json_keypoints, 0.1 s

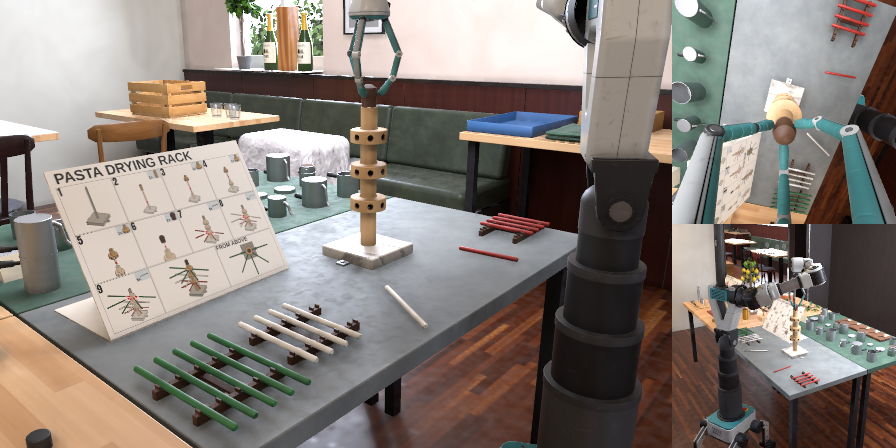R 469 -239 368, 0 1 -100, -76 65 0, 36, tips 0 -24 199, 22 12 199, -22 12 200. Base. Camera 172 1029 470, 27 -92 -29, -96 -28 -1
{"arm": {"points": [469.0, -239.6, 488.4, 490.0, -257.4, 368.3, 447.6, -220.7, 368.5], "thumb": [0.0, -23.6, 199.2], "index": [21.7, 12.3, 199.2], "middle": [-21.6, 12.1, 199.6]}, "base": [0.0, 0.0, 0.000]}

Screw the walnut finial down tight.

{"arm": {"points": [469.1, -239.1, 514.1, 493.0, -259.4, 394.0, 444.8, -217.6, 394.3], "thumb": [0.0, -29.6, 199.2], "index": [25.7, 15.4, 199.2], "middle": [-26.6, 15.1, 199.6]}, "base": [0.2, -0.1, 0.000]}
